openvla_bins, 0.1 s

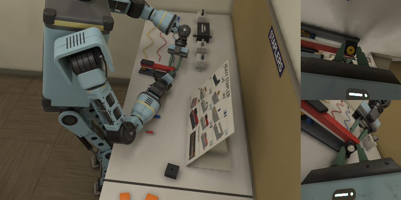R 102 -138 1581, 35 -47 81, 63 -52 -57, 34. L 129 -184 1628, -30 96 0, 93 29 -22, 34. Base. Camera 1087, 0 -70 -72

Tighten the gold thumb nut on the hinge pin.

128 128 128 120 139 110 79 128 128 128 133 118 138 80 128 128 128
